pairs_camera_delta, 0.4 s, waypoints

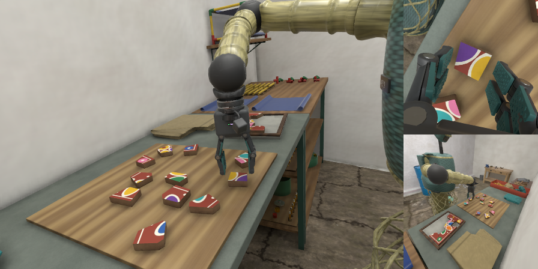R 90 77 639, 14 94 32, -98 7 20, 59. Base. Camera 344, -13 -94 -31

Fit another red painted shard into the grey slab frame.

position x=-2 y=+4 z=-7 rotation rx=-0.6 ry=-0.4 rz=-0.2 | base forward=+0 left=+0 turn_left=+0.0
